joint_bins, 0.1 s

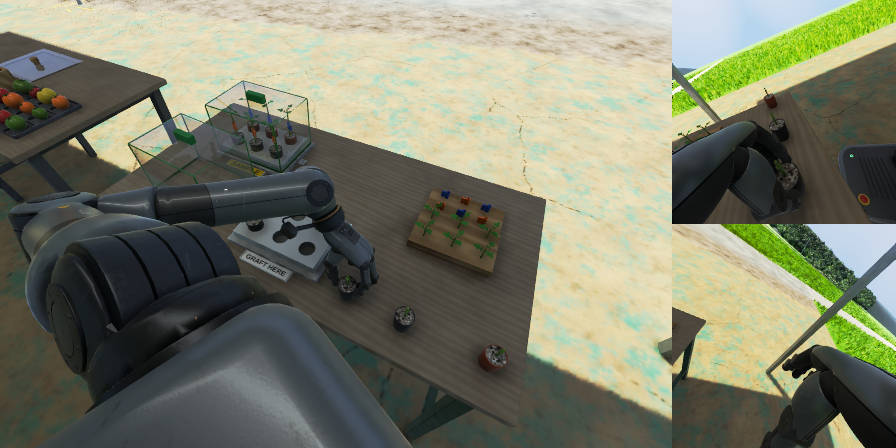R joints 59 93 -17 118 91 -93 44, 514 -304 1319, 0 0 -100, 100 0 0, 96, tips 17 -13 122, 29 106 123, 6 107 125, -18 107 121. L joints -33 64 9 131 95 -66 -40, 312 291 877, -23 -13 -97, -50 87 0, 33, tips 17 -21 123, 26 -71 124, 6 -70 124, -13 -41 62. Torso joints 695. Base. Head 52 50. Camera 98 60 1446, 40 50 -77, 78 -62 0

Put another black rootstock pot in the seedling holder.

128 128 128 128 128 128 128 255 128 128 128 128 128 128 128 128 128 128 128 128 120 126 142 128 134 124 128 48 128 128 128 128 128 128 128 128 128 128 128 127 128 128 128 128 128 128
